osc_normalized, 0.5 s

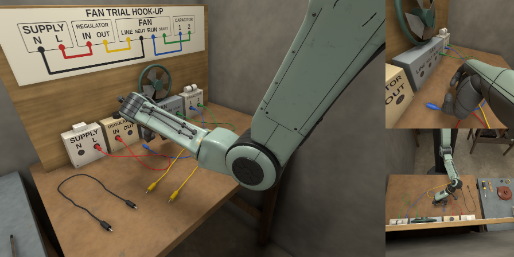R 648 72 50, 45 7 -89, 16 -99 0, 13, tips 22 34 129, 23 79 131, 8 53 89, -13 48 80. Base. Camera -18 317 465, 75 -46 -48, -54 -84 -4

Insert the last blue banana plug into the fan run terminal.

[-0.074, 0.179, -0.093, -0.007, -0.012, 0.013, 0.78, 0.000, 0.000, 0.000, 0.000, 0.000, 0.000, 0.000, 0.000, 0.000, 0.000, 0.000, 0.000, 0.000, 0.000, 0.000]
